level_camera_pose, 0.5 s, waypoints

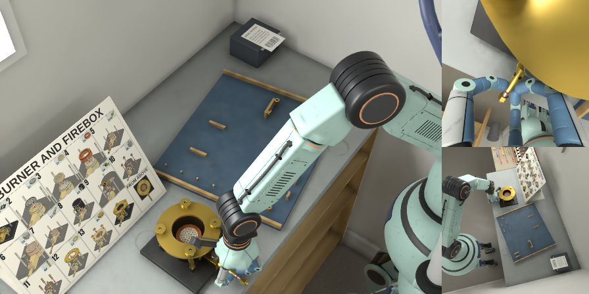R 31 1206 596, 0 100 -1, 61 1 79, 8, tips 0 -21 133, 6 4 133, -6 4 133. Base. Camera 1229, 0 78 62, 100 0 0
R508801399500600499561501579008t500500500i500500500m500500500 B500500500

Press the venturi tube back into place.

R507801400500600499561500579000t500503497i495497497m505497496
